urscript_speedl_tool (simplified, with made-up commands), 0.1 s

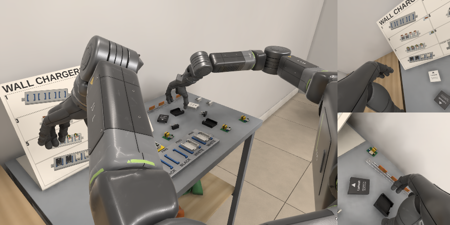R 52 472 950, 7 99 7, -74 0 68, 67, tips 14 6 124, 24 87 126, 6 88 125, -10 40 66, -21 39 60. L -174 316 424, 0 100 0, 91 0 -42, 96, tips 15 12 123, 21 -106 124, 4 -106 125, -13 -107 122, -28 -104 102. Base. Camera 525, 1 48 88, 100 -3 0

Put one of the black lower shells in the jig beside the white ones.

right: speedl(in_tool([-0.018, 0.021, 0.021, 0.09, 0.01, 0.80]), a=5)
right: rq_move(78)
right: set_thumb([0.000, 0.000, 0.000])
right: set_index([0.000, 0.000, 0.000])
right: set_middle([0.000, 0.000, 0.000])
right: set_ring([0.000, 0.000, 0.000])
right: set_little([0.000, 0.000, 0.000])
left: speedl(in_tool([0.000, 0.000, 0.000, 0.00, 0.00, 0.00]), a=5)
left: rq_move(0)
left: set_thumb([0.000, 0.000, 0.000])
left: set_index([0.000, 0.000, 0.000])
left: set_middle([0.000, 0.000, 0.000])
left: set_ring([0.000, 0.000, 0.000])
left: set_little([0.000, 0.000, 0.000])
set_base([0.000, 0.000, 0.00])
